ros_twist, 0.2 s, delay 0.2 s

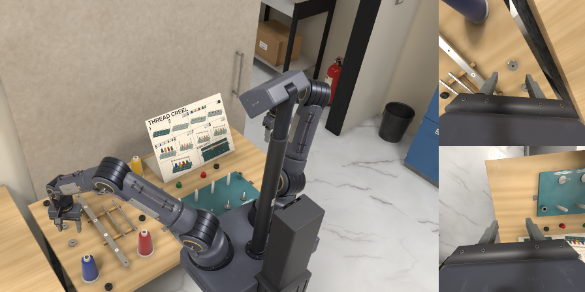R 351 -421 222, 0 0 -100, 0 100 0, 60. L 483 492 95, 0 0 -100, 63 77 -1, 60. Base. Camera -654 777 1436, 58 -51 -64, -62 -78 7

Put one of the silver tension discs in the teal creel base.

right_twist: {linear: {x: 0.000, y: 0.000, z: 0.000}, angular: {x: 0.00, y: 0.00, z: 0.00}}
right_gripper: {position: 0.060}
left_twist: {linear: {x: 0.005, y: 0.004, z: -0.033}, angular: {x: -0.01, y: 0.03, z: -0.11}}
left_gripper: {position: 0.060}
cmd_vel: {linear: {x: 0.000, y: 0.000}, angular: {z: 0.00}}
